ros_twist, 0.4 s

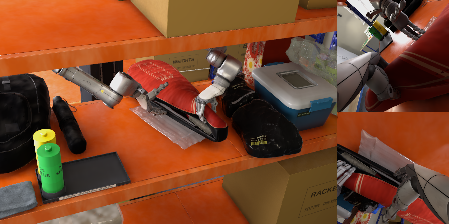R 561 -173 129, 16 98 -6, -1 -5 -100, 104, tips 9 -10 133, 25 121 130, 7 125 133, -12 123 129. L 736 -115 93, 16 -8 -98, 25 97 -4, 28, tips 12 -12 134, 25 -57 136, 7 -56 138, -12 -66 132. Base. Camera 1613 -1273 1064, -57 61 -55, 70 71 5

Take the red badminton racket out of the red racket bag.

right_twist: {linear: {x: -0.015, y: 0.068, z: 0.000}, angular: {x: 0.00, y: 0.00, z: -0.13}}
right_gripper: {position: 0.104}
right_thumb: {thumb_x: 0.000, thumb_y: 0.000, thumb_z: 0.000}
right_index: {index_x: 0.000, index_y: 0.000, index_z: 0.000}
right_middle: {middle_x: -0.005, middle_y: -0.008, middle_z: 0.005}
right_ring: {ring_x: 0.000, ring_y: 0.000, ring_z: 0.000}
left_twist: {linear: {x: 0.000, y: 0.000, z: 0.000}, angular: {x: 0.00, y: 0.01, z: -0.19}}
left_gripper: {position: 0.016}
left_thumb: {thumb_x: 0.001, thumb_y: -0.017, thumb_z: -0.004}
left_index: {index_x: -0.003, index_y: 0.009, index_z: -0.004}
left_middle: {middle_x: -0.001, middle_y: 0.004, middle_z: -0.003}
left_ring: {ring_x: 0.002, ring_y: 0.003, ring_z: 0.000}
cmd_vel: {linear: {x: 0.000, y: 0.000}, angular: {z: 0.000}}
